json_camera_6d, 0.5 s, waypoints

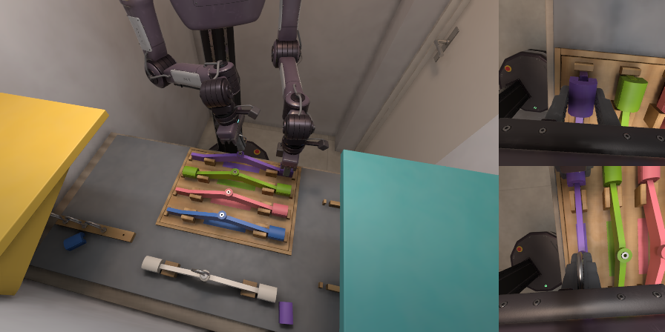R -26 -67 732, 27 57 78, -22 82 -53, 4. L 132 6 783, 1 54 84, -21 83 -52, 35. Base. Camera 1595, -1 -54 -84
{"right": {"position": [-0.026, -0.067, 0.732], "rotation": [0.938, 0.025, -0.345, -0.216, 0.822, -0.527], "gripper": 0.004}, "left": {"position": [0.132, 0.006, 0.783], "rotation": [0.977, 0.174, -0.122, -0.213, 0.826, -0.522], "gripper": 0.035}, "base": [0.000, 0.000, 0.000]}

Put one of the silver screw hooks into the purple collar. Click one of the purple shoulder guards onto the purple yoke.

{"right": {"position": [-0.026, -0.060, 0.742], "rotation": [0.938, 0.026, -0.345, -0.217, 0.821, -0.528], "gripper": 0.000}, "left": {"position": [0.132, 0.016, 0.797], "rotation": [0.976, 0.183, -0.120, -0.219, 0.824, -0.523], "gripper": 0.025}, "base": [0.000, 0.000, 0.000]}
